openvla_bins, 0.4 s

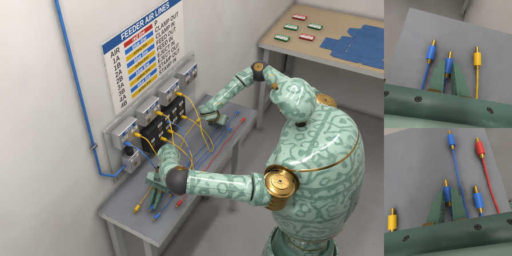R 142 -29 1984, 35 21 91, 86 31 -40, 13. L -154 306 1611, -31 95 10, -86 -32 40, 13. Base. Camera 1311, -3 -75 -66

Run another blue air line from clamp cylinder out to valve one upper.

176 128 86 127 108 112 0 177 123 89 129 148 145 0 128 128 128
